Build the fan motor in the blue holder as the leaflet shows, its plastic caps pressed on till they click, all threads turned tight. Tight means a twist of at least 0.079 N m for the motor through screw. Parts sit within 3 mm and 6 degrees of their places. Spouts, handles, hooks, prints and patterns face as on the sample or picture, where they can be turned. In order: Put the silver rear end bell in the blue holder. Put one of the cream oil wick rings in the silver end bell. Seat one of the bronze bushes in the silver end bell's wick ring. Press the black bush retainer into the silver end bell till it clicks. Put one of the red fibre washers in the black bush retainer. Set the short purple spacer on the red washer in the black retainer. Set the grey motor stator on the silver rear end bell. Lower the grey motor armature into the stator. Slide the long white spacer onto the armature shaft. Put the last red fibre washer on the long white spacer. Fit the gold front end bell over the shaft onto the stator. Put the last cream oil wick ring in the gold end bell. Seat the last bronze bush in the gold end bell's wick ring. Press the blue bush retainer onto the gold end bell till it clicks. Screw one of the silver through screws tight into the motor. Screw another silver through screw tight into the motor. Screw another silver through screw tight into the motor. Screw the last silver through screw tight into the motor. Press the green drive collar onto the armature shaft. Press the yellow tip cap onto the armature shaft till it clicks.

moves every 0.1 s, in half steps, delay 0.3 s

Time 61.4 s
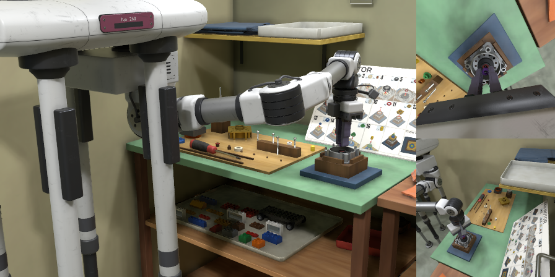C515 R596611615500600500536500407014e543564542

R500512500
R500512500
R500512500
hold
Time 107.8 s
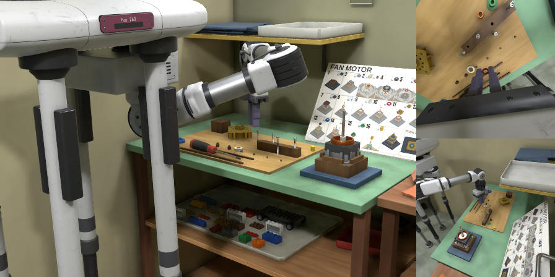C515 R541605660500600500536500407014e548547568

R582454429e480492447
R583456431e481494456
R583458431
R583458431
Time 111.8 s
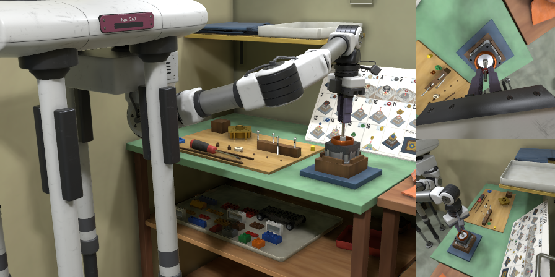C515 R597594615500600500536500407014e542553545

R500512500
R500512500
R500512500
R500514500
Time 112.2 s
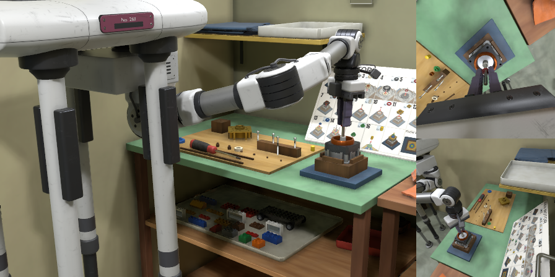C515 R597596615500600500536500407014e542554544

R500514500
R502512499
R502512499
R500512500
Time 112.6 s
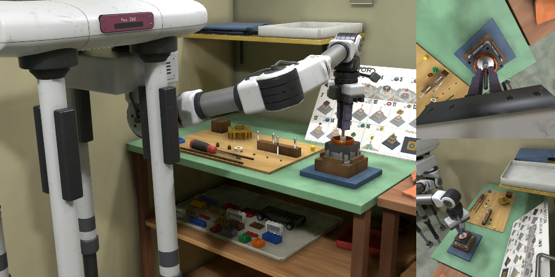C515 R597599615500600500536500407014e543556544

R500512500
R500512500
R500512500
R500512500
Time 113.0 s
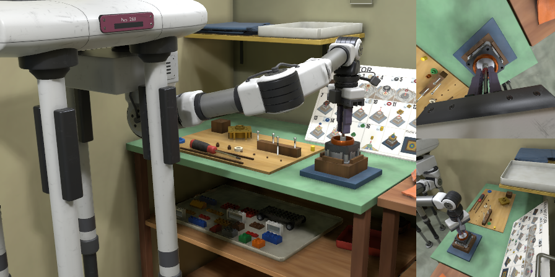C515 R597602615500600500536500407014e543557544

R500512500
hold
R500500500
hold
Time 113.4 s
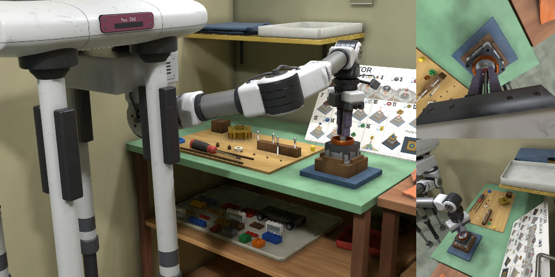C515 R597604615500600500536500407014e543558543

hold
hold
hold
hold
R500500500500500500510
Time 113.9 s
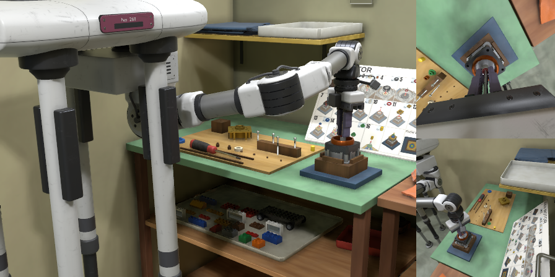C515 R597604615500600500536500407014e543558543

R500500500500500500506
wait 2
R500496500
R500480500
R500456500
R500428500
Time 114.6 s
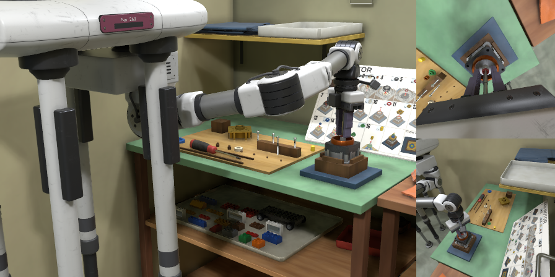C515 R597604615500600500536500407020e543558543

R498408501
R491400512
R484406528500500500527
R466444557
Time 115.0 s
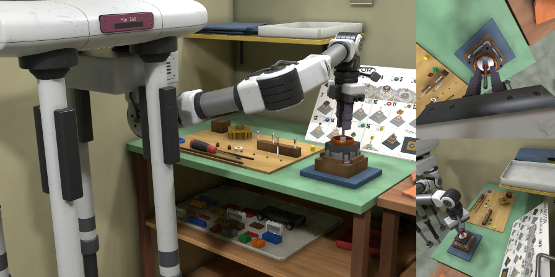C515 R597594615500600500536500407020e542552545

R447484581
R438518593
R438530596
R438536593
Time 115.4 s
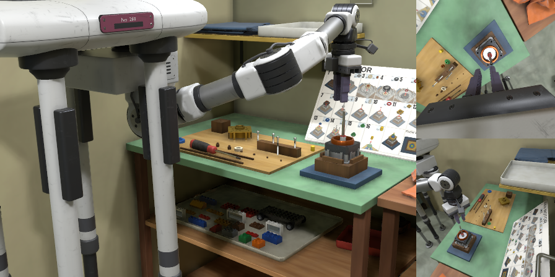C515 R592579622500600500536500407024e543545552

R438536593
R440536592
R441536594e515500559
R441538594
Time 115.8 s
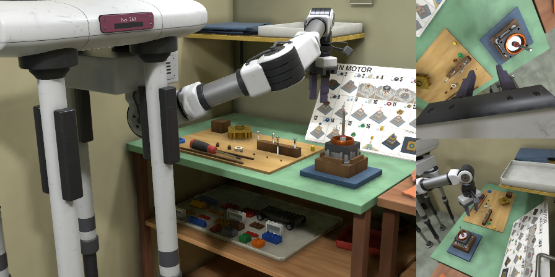C515 R581583639500600499536500407047e545546558

R438536593
R438536593
R439536595
R439536595
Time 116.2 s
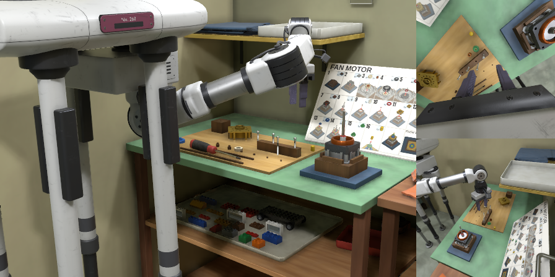C515 R569591657500600500536500407047e549546570

R438536593
R440536592
R440536592502500499500
R441536594503500498500
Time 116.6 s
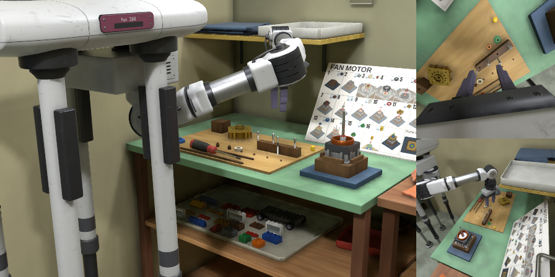C515 R556598676499600500536500407047e551548586

R441536594505500496500
R442534592505500496500
R445532586
R452528575
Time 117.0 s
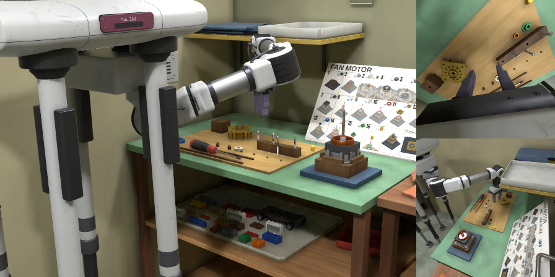C515 R542606697500600500536500407047e549552608

R459526562
R470524543498500501500
R480524526497500502500
R491516512497500502500
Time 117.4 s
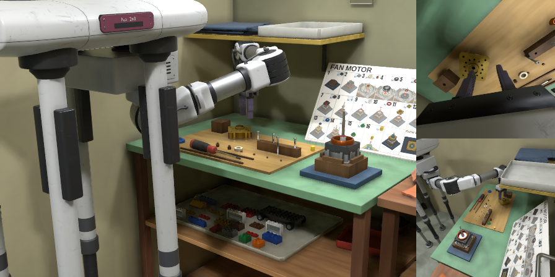C515 R532612713502600502536501407047e544555624

hold
hold
hold
hold
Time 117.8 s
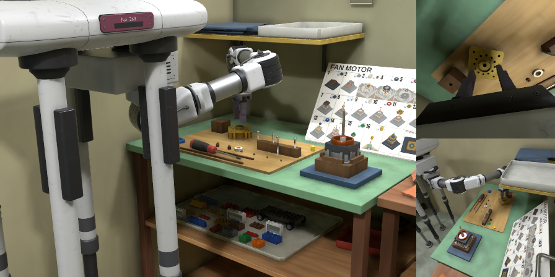C515 R528616718500600500536500407047e542558628

R500512500
R501526502
R501532502
R501528502
R500522500
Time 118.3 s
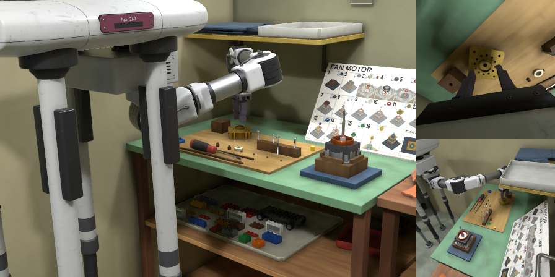C515 R528617718500600500536500407047e542558628

R500516500
R500508500
hold
hold
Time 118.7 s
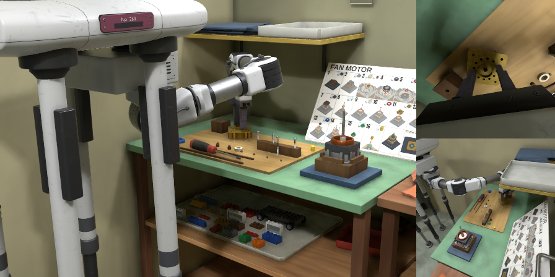C515 R528623718500600500536500407047e543561629

R500500500500500500460
R500500500500500500460
R500500500500500500460
hold
R500500500500500500460
R500500500500500500490
